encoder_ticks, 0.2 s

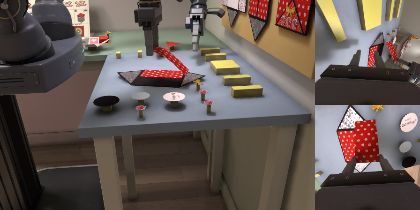R joints -28 37 -12 109 -19 41 47, 423 -97 113, 1 -1 -100, -25 -97 0, 67. L joints 14 68 21 57 3 70 -19, 586 81 75, -20 -68 -71, -20 -68 71, 40. Torso joints 534. Camera 399 -920 313, 3 90 -43, 100 -6 -4
1735,2472,1909,3291,1834,2518,2582,67,2210,2822,2289,2700,2085,2843,1830,40,534

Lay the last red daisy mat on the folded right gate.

1703,2487,1904,3329,1839,2479,2634,58,2210,2822,2289,2699,2085,2843,1830,40,534
